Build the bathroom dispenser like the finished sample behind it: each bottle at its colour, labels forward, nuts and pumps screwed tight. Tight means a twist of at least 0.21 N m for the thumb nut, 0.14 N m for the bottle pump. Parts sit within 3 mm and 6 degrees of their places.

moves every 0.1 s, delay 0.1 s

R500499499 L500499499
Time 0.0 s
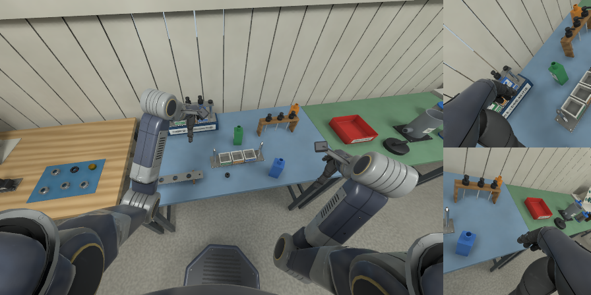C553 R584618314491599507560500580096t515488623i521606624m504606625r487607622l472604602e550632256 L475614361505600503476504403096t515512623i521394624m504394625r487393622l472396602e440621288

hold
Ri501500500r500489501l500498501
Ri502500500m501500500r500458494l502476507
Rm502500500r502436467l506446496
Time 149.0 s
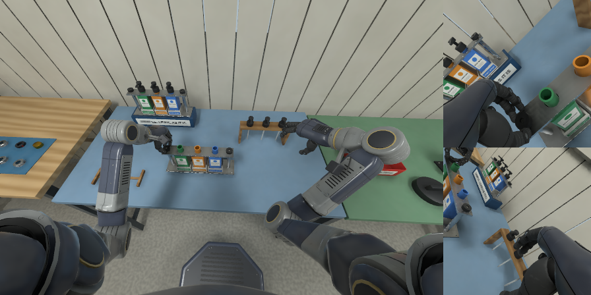C553 R563609337492594533436469571070t515504624i524589625m506590626r490540566l479539560e546624276 L443632351500600501473501404021t519474624i523431627m506446622r491460564l479461557e424627266

L504500499499526500500t497469488m500506498
L505500499499524500500t494469488i499525492m500503499r499500497l500500498
L505500498499523499500t491469488r499500497l500500498
L505500498499521499500t489469488m501500500l500500498
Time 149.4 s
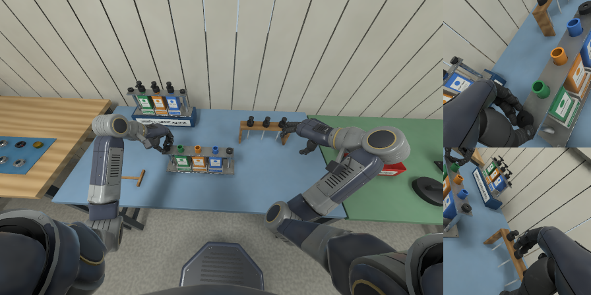C553 R563609337492594533436469571070t515504624i524589625m506590626r490540566l479539560e546624276 L443632352500600501438501421019t526473624i520427627m505450621r490460560l479461554e418623269

L505500497499517500500t494469489m500504498r500499497l500499498
L505500497499511500500
hold
Lt490471489r500499499l500499499
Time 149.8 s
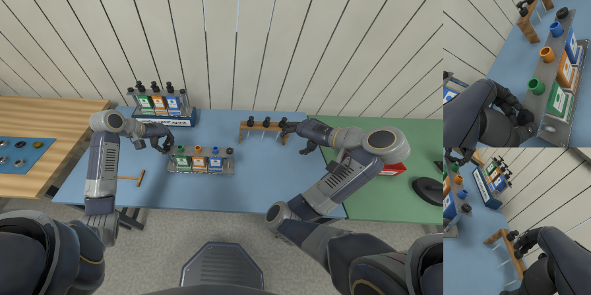C553 R563609337492594533436469571070t515504624i524589625m506589626r490540566l479539560e546624276 L443632352500600502429501430017t530472623i519427627m505453620r490459558l479460552e417622271

hold
R498500499t500506500i500495500m500494500 Lt493473490i502523494m500499500
R485500501500501499500t500512500i500488500m500488500 Lt491487496i502515496m501487504r500500502l500500501
R471501504500502499500t500512500m500488500 L506501496t489510502i504497499m501469507r500501506l500501503
R460503506500503499500t500511500i500489500m500489500 Lt487523501i505487499m501465506l501502507
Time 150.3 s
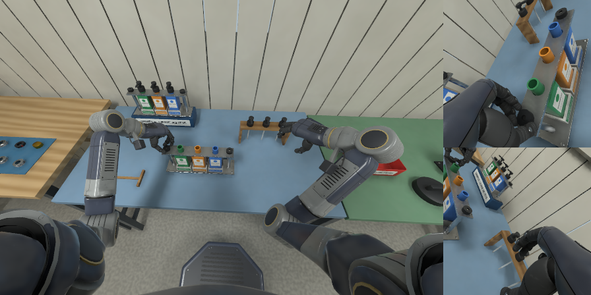C553 R556609338493594533437470572050t515514624i524579626m506579626r490540566l479539560e544626272 L443632352500600501428501431025t529473624i519425627m506441623r490459559l478459553e416622271

R455506506499504499500t501505500i500498500m500497499 L504497497t486525500i505484498
R452509506499504501500t500498500i500499500m500498500 L500487498t488524498i504487498m500483499r500500502
R451512507499504503500t500500499i500498500m500498500 L496476499503501500500t495510499i502493499m500491499r500500502l500500502
R453515507498505504500t501512498i499492499m500492499r500500498l500500498 L490474497509500501500t499501500i500499500r500500502
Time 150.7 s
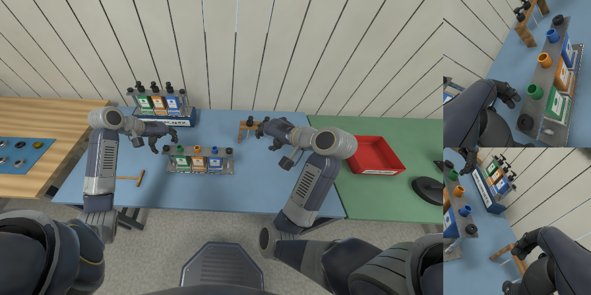C553 R535613342494595531442471576043t515517624i524575626m506575626r490540566l479539560e540629261 L443626351500600502426502432074t513500623i525408625m506412625r490460564l479461559e414620273

R455518506496505504500t500504500i500498500m500499500r499500500l501500500 L483477495513499503500t502496501i499502501r500500502
R457521506492504501500m500501500r500500501e489498495 L479480494515499503500
R461522507488503499500r500500501l500500501 L475481494515498503500
R468521507485503497500 L468481494513498503500i500501500
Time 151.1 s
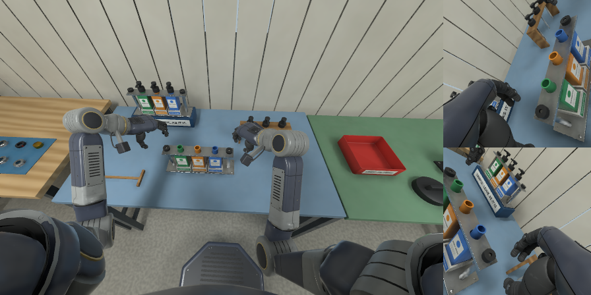C553 R516623346494598520447480583037t515521624i524573626m506573625r490540566l479539560e535629259 L433617350496597524427513432071t515496624i524410626m506411625r490460566l479461560e414622267

R476518506485502496500t500499500 L461481494510497503500e490497490
R483513504488501497500 L457483494505497501500
R490508501492500498500 L457486494501497498500
R496503500 L460491494500498492500
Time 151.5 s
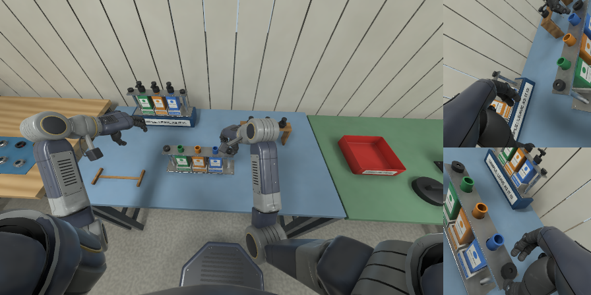C553 R508629347499600502449498586038t515521624i524573626m506573625r490540566l478539560e530626264 L417610349493594533430519431070t515496624i524411626m506411625r490460566l479461560e411621264

L466496495500500488500
R501499499500500500500 L476499496501501489500
L486501498501500493500
R502500499 L495501499500500497500
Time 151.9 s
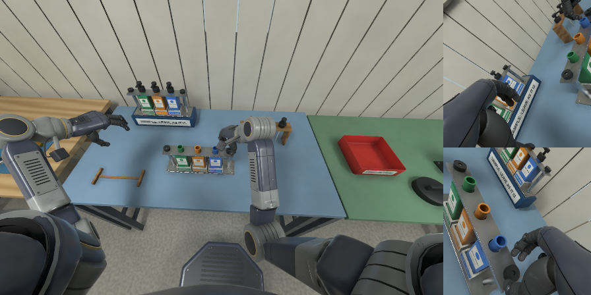C553 R508629347500600500449500586038t515521624i524573626m506573625r490540566l478539560e530625266 L404609347508594533434530431070t515496624i524411626m506411625r490460566l479461560e407618264

L500499499500500499500
hold
hold
hold
hold
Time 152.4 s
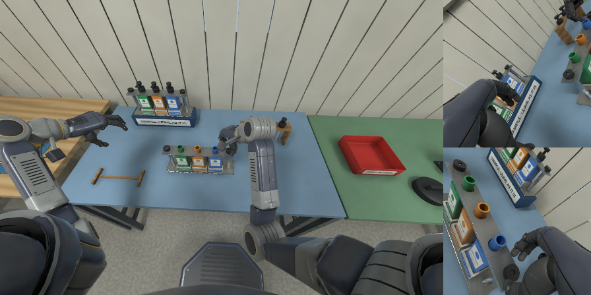C553 R508629347500600500449500586038t515521624i524573626m506573625r490540566l478539560e530625266 L403609347510594533434531431070t515496624i524411626m506411625r490460566l479461560e406618264

R501499498 L503500498
R502499498
hold
hold
R501500499
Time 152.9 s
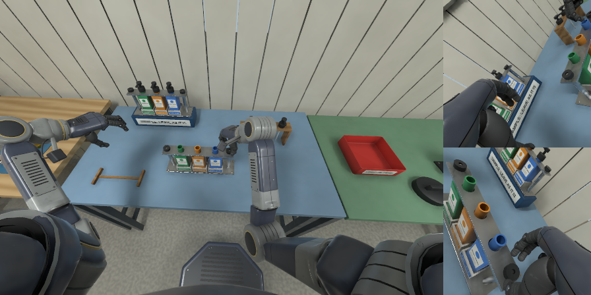C553 R508629347500600500449500586038t515521624i524573626m506573625r490540566l478539560e530625266 L404610347510594533435531431070t515496624i524411626m506411625r490460566l479461560e407618263

Rt500501500i500498500m500498500
R501503499t500505500i500495500m500495500
R501506499500501500500i500495500m500495500
R501506498t500504500i500494500m500495500
Rt500499500i500494500m500495500
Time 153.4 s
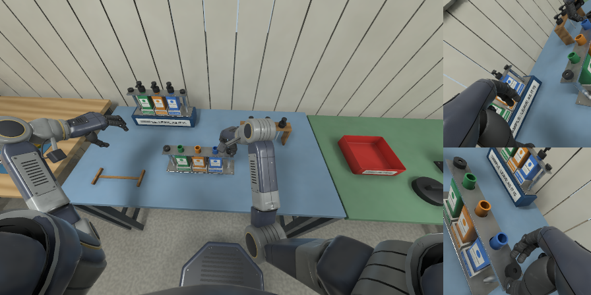C553 R508632347500600500449500586029t515524624i524568626m506568625r490540566l478539560e530626264 L404610347510594533434531431070t515496624i524411626m506411625r490460566l479461560e407618264

Ri500494500m500495500
R501499500i500494500m500495500 L501499499
Ri500494500m500495500
Ri500494500m500495500
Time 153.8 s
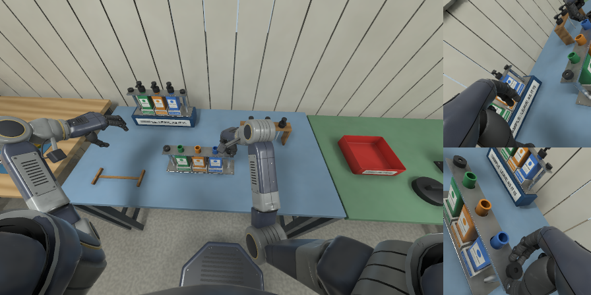C553 R508632347500600500449500586024t515523624i524561626m506563626r490540566l478539560e531626264 L404610347510594533434531431070t515496624i524411626m506411625r490460566l479461560e407618263

R501499499500507500500t500503499i500498499m500498499
R502500499500518500500t501516497i499493497m500493497r500500498l501500498
R502500499500524500500t502528492i498488495m499488494r500500497
R502499499500525500500t503531490i497485494m499485493r500500497l501500497
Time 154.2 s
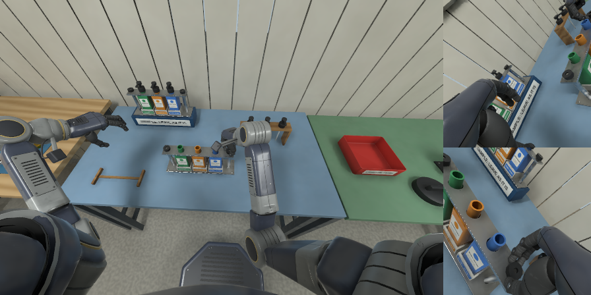C553 R508632347500600500465500594020t515525624i524558625m507561625r490540565l479539559e530626263 L404610347510594533434531431070t515496624i524411626m506411625r490460566l479461560e407618263

R502499500500524500500t503521494i498490496m499489494r500500497
R503499500500523500500t506522493i497489496m499486494r500500497l501500497
R503499500500522500500t508526492i497489496m499484493r500500497
R504499500500520499500t510529490i497488496m499482492r500500497l500500498
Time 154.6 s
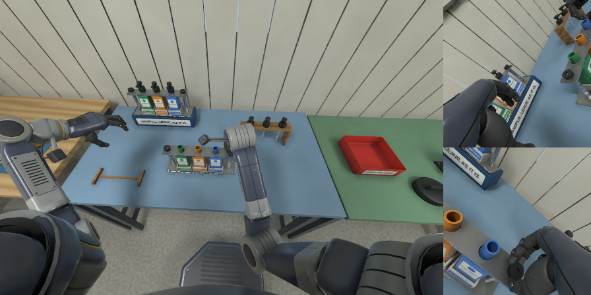C553 R508632347499600500504500600017t510527624i523555624m506562626r490540561l479539555e528626261 L404610347510594533435531431070t515496624i524411626m506411625r490460566l479461560e407618263

R504499500500518499500t511531489i498488495m499481491r500501497l500500498e490496500
R505499500500516500500t513531488i498489495m498480490l500500498e490496500
R505499499500511500500t515531488r500501498l500501498
Rt516531488i497491496r500501498
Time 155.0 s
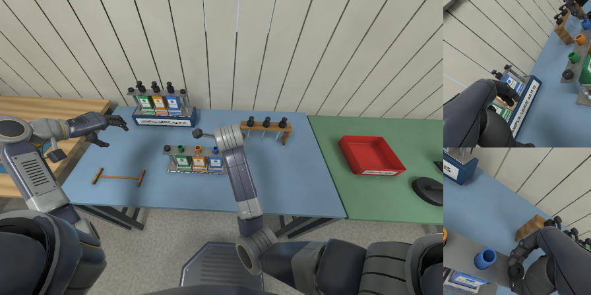C553 R508632347500600500525500597015t507528623i524553624m508563626r490541558l479539553e524625260 L404610347510594533435531431070t515496624i524411626m506411625r490460566l479461560e407618263

hold
Rt518531488m497479489r499501499l500501499
Rt515529490i498492496m497481491
Rt508513497i499496498m498491496r500501500
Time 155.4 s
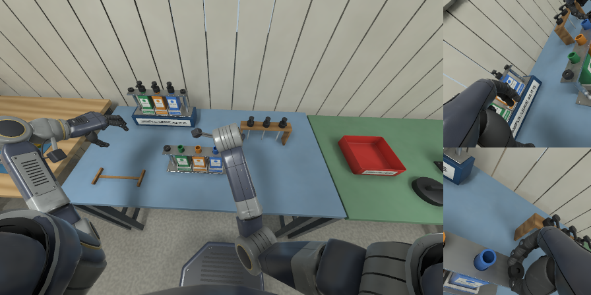C553 R508632347500600501525500597015t508528623i524554624m511562625r490542557l478541552e524625260 L404610347510594533435531431070t515496624i524411626m506411625r490460566l479461560e407618263

R504500499t499500500i499500500m497500500r501500500l500499501
Rt499498500i500501500m499501500
Rt500497500i500503500m499503500r500499500
R506490500500500500500t501497500i500503500m500504500
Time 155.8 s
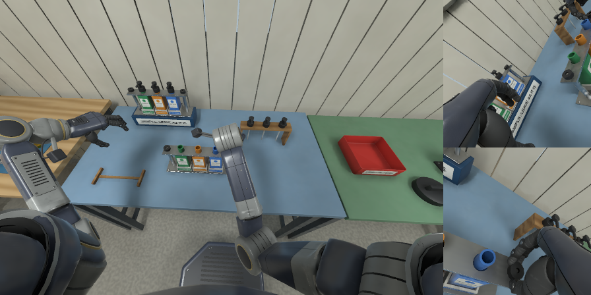C553 R509632347500600501526499596021t507525624i525556625m509565626r491542557l478540552e524625260 L404610347510594533434531431070t515496624i524411626m506411625r490460566l479461560e407618263

R507476501502499500500t503492500i500513500m499509499r500499502l501500502
R514473506506496501500t506485500i499518499m499515499r500500504
R524479511512493501500t506481500i500528500m498520499r500499503l501499505
R531486515515490501500t504488501i499521501m499514500r499500506
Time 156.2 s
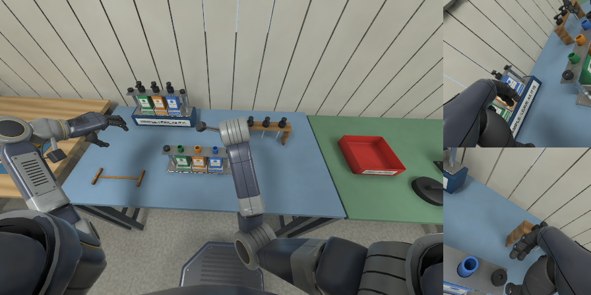C553 R513623350499600507522493597045t511514624i524571624m508577625r491541560l479540554e523623263 L404609347510594533434531431070t515496624i524411626m506411625r490460566l479461560e407618264

R534488516515489501500t502494501m499508500
R538489518514487500500r500500504l500500502
R542490521512486498500t501500500r500500502l500500502
R543492523508485495500
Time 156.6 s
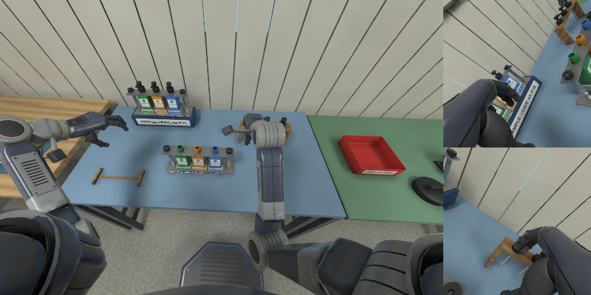C553 R531617360496595530501470595068t514505625i524588626m507588625r490540565l479539558e534628262 L404609347510594533434531431070t515496624i524411626m506411625r490460566l479461560e406618264

R543495524505484493500r500500501
R543496524504483492500
R542496524503483491500
R541496523502484491500e513483536
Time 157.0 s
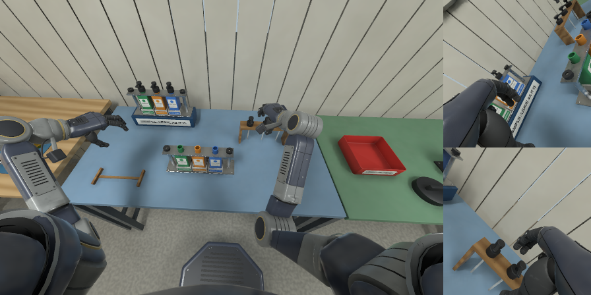C553 R549615371499594534474467591068t515505624i524588626m507588625r490540566l479539559e539624275 L404609347510594533434531431070t515496624i524411626m506411625r490460566l479461560e406618263

R541497523501484491500e516480537
R538499522498483491500
R535500520496483492500
R529502516493485495500
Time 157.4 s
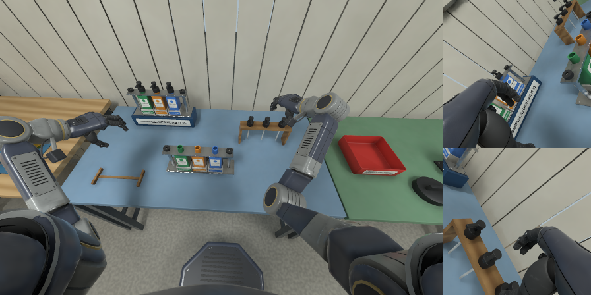C553 R564615380502595532450473583068t515505624i524588626m507588625r490540566l479539559e545616287 L404609347510594533435531431070t515496624i524411626m506411625r490460566l479461560e406618263

R521504512489487497500
R513506508486489498500
R507507505485491499500
R503507502486493500500
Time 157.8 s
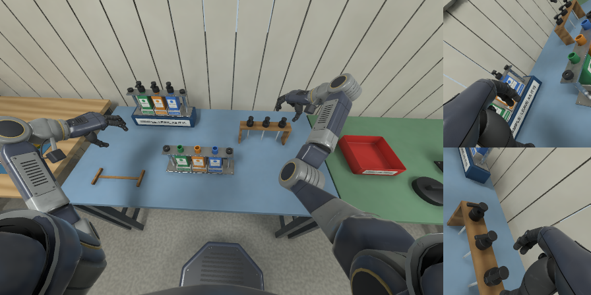C553 R572618385501599514434490575068t515505624i524588626m507588625r490540566l479539559e556604300 L404609347510594533434531431070t515496624i524411626m506411625r490460566l479461560e406618263

R501505500489495501500
R500503499493498501500
hold
R500499499500500500500
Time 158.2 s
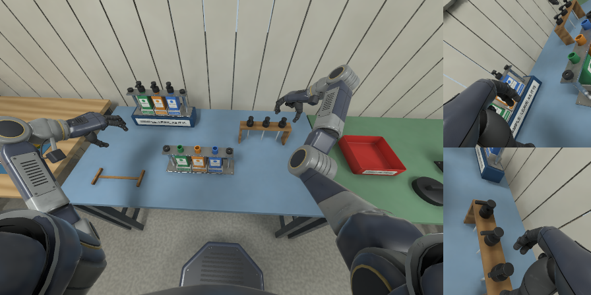C553 R573620385500600500430500571068t515505624i524588626m507588625r490540566l479539559e562595305 L404609347510594533434531431070t515496624i524411626m506411625r490460566l479461560e406618263

hold
Rt500501500i500499500m500498500
R500506499t500510500i500491500m500490500
R499514499t500511500i500489500m500488500
R499518499t500511500i500489500m500488500
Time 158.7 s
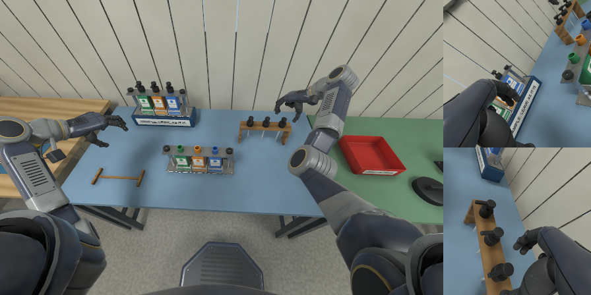C553 R573621385500600500430500571063t515507625i524586626m507585625r490540566l479539559e562595305 L404609347510594533434531431070t515496624i524411626m506411625r490460566l479461560e406618263

R500518500t500510500i500488500m500488500
R501518499t500509500i500488500m500488500
R501518499t500510500i500488500m500489500
R501512498t500510500i500494500m500495500
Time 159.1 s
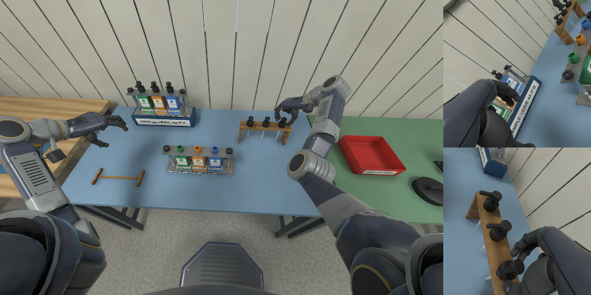C553 R572629385500600500430500571034t515521625i524570626m507569625r490540566l479539559e561598303 L404609347510594533434531431070t515496624i524411626m506411625r490460566l479461560e406618263

R501505498t500502499i500498499m500499499
Rt502514496i499494498m499494497r500500498l500501499
Rt503525491i498487495m499487494r500500497l501500497
Rt503531489i498485495m499485494
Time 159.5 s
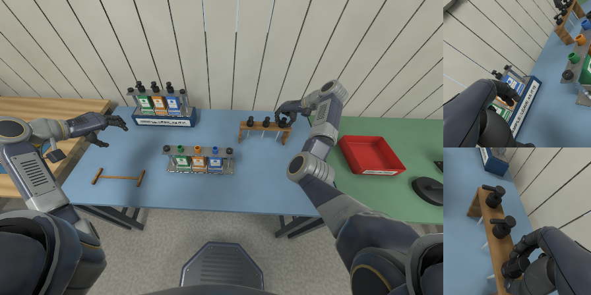C553 R572632385500600500430500571026t515525624i524566625m506566625r490540565l479539559e562599303 L404609347510594533434531431070t515496624i524411626m506411625r490460566l479461560e406618263

Ri498485495r500500497l501501497
Rt503531489i498484495m499484494r500500497l501500497
hold
Rr500500497l500500498
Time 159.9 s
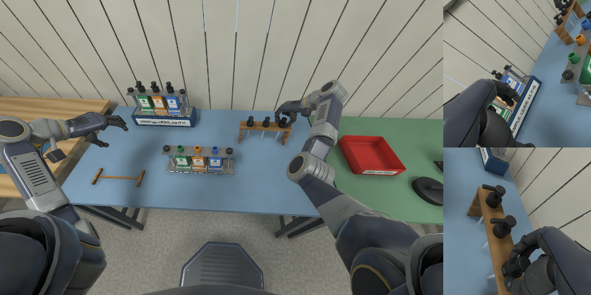C553 R572632385500600500430499571024t515526624i524565625m506565625r490540562l479540555e561599303 L404609347510594533434531431070t515496624i524411626m506411625r490460566l479461560e406618263

hold
Rr500501497l500501498
hold
R500500499
R500490499t502531488r499501499l500501499
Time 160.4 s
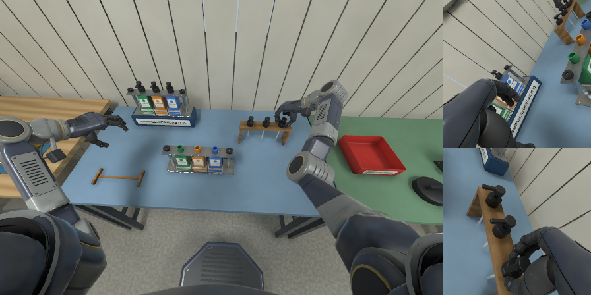C553 R572632385500600500430499571024t515526624i524564625m505564625r491541558l479540552e561599303 L404609347510594533434531431070t515496624i524411626m506411625r490460566l479461560e406618263

R500475498
R501459499
R501449498t503530489r500501499l500501499
R501444498
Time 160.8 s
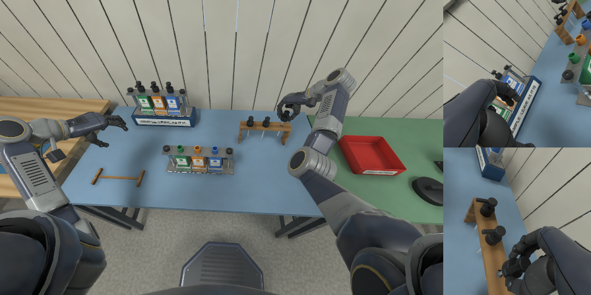C553 R572616385500600500430500571024t514526624i525565625m505565625r490542557l478541551e562593306 L404609347510594533434531431070t515496624i524411626m506411625r490460566l479461560e406618263

R500444498e501469514
R493450495t504528490m501485494r500501499
R483457491
R470470484500499500500t504527491i497485495m500486494
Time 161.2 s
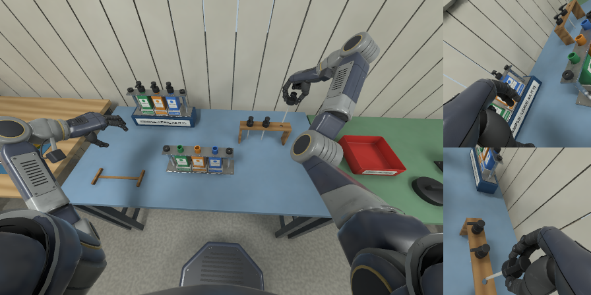C553 R570597384500600500430500571024t514526624i525564625m506565625r490543556l478542551e561585310 L404609347510594533434531431070t515496624i524411626m506411625r490460566l479461560e406618263

R459484478i496486495
R453494475t504526491
R451498475
R452499474t504527491
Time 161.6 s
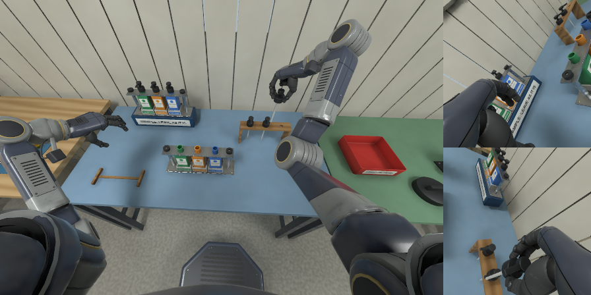C553 R552590375500600501429499571024t514526624i523565625m506565625r490543556l478542551e551589309 L404609347510594533434531431070t515496624i524411626m506411625r490460566l479461560e406618263

R452499474t504529490i498485495m500485494
R452499475
R452500475e471511486
R453499475500499501500e471509485
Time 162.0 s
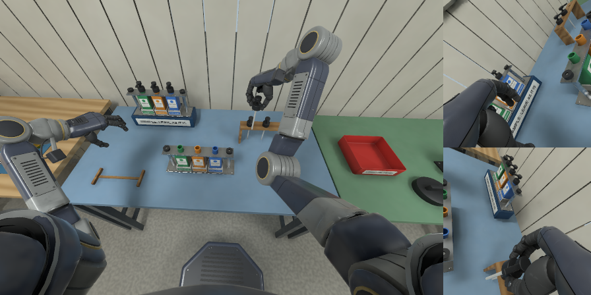C553 R530589364500600501429500571024t514526624i523565625m506565625r490543556l478542551e538596303 L404609347510594533434531431070t515496624i524411626m506411625r490460566l479461560e406618263

R453499475
R453500475
R453501474499499500500
R457503477
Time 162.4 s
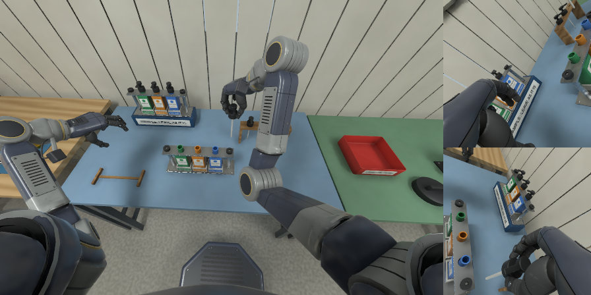C553 R508590354500600501429499570024t514526624i523565625m506565625r490543556l478542551e527601296 L404610347510594533434531431070t515496624i524411626m506411625r490460566l479461560e407618263

R464507481
R478511488
R493514494
R500510498
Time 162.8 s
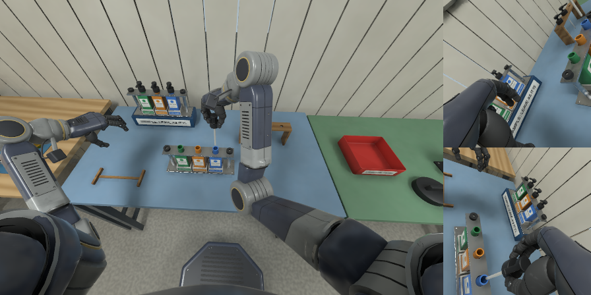C553 R495594347500600500428500570024t514526624i524565625m506565625r490543556l478542551e521605290 L404610347510594533435531431070t515496624i524411626m506411625r490460566l479461560e407618263

hold
hold
hold
R501505499502502500500
R502512499502504500500
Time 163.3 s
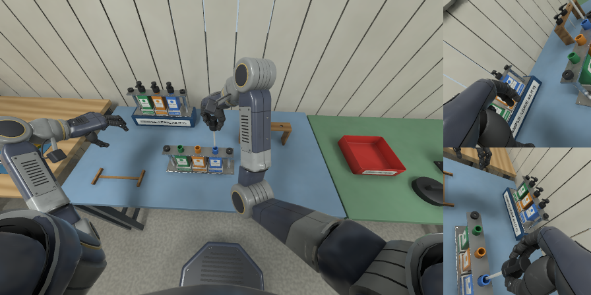C553 R494596347500600500428500570024t514526624i523565625m506565625r490543556l478542551e521606288 L404610347510594533434531431070t515496624i524411626m506411625r490460566l479461560e407618263

R502519499
R502524500501501499500
R501533499
R501540499
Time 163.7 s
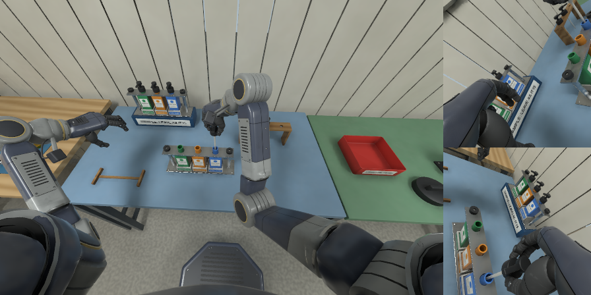C553 R495604348500600502431499572024t514526624i523565625m506565625r490543556l478542551e523612283 L404610347510594533434531431070t515496624i524411626m506411625r490460566l479461560e407618263

R501539499e509519478
R501533499e507514481
R501523498e506510488
R501514499e504506493
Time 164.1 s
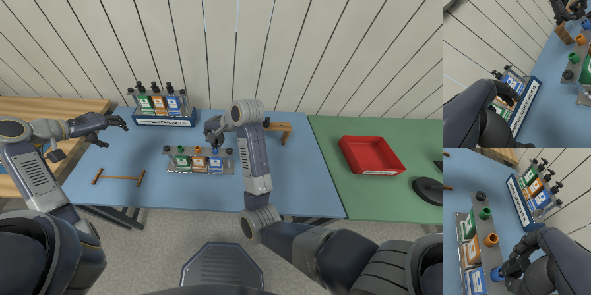C553 R495620348501600502431499572024t514526624i523565625m506565625r490543556l478542551e527620274 L404610347510594533434531431070t515496624i524411626m506411625r490460566l479461560e407618263

R501509499
R501508499
R501508499
R501508499
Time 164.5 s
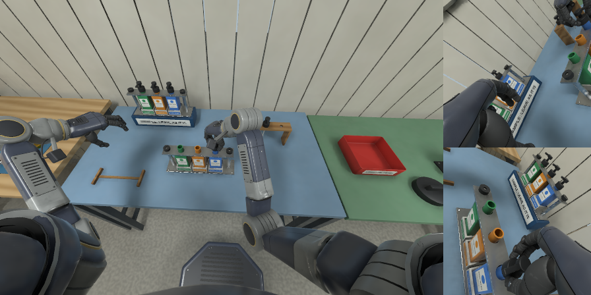C553 R495626348501600502431499572024t514526624i523565625m506565625r490543556l478542551e529622271 L404609347510594533434531431070t515496624i524411626m506411625r490460566l479461560e407618263

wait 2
L501499499
hold
Rt502522493i498489496m500489495
R501501499t501507498i499496499m500496498
Rt500499500i500501500m500501500
Rt500498500i500502500m500502500
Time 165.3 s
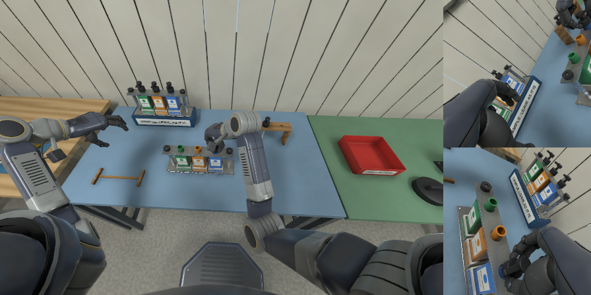C553 R495628348501600503431499572027t514524624i524565625m506566625r490543556l478542551e530623271 L404609347510594533434531431070t515496624i524411626m506411625r490460566l479461560e407618264

Rt500497500i500503500m500503500
R501500499t500497500i500504500m500504500
Rt501491500i500511500m500511500r500498504l500498504
Rt501494500i500509500m500509500r500499504l500499503
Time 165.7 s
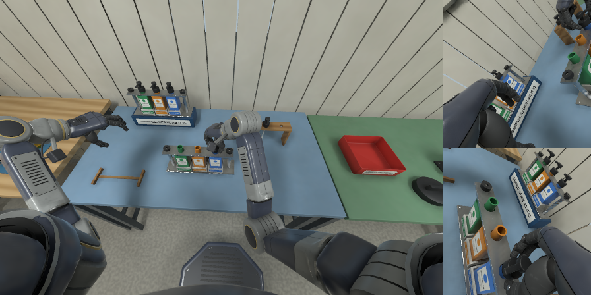C553 R495628348501600502431499572033t514521624i524569625m506569625r490543556l478542551e530623270 L404609347510594533434531431070t515496624i524411626m506411625r490460566l479461560e407618263

Rr500498507l501498506
Rl500499503
R501498499r500500504l500500503
R501494499r500500502l500500502
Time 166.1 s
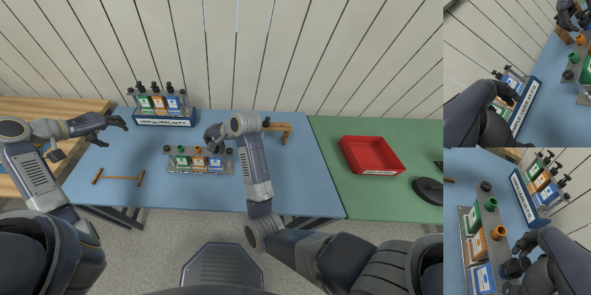C553 R495628348501600502431499572047t515516624i524577625m506577625r490540563l478540556e530623270 L404609347510594533434531431070t515496624i524411626m506411625r490460566l479461560e407618263

R501490499t500501500r500500502
R500485500499500501500r500500502
R498483500498499501500r500500502l500500501
R491489495498497500500
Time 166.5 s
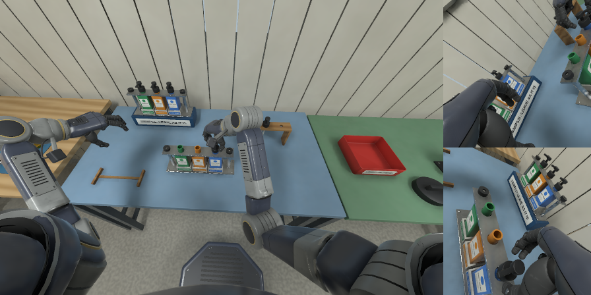C553 R494622348500600501430499572046t515516624i524577625m506577625r490541566l478540558e528621274 L404609347510594533434531431070t515496624i524411626m506411625r490460566l479461560e407618263

R483496492499495500500
R479499495500494500500
R478499502500494500500l501499501
R482499510500495500500
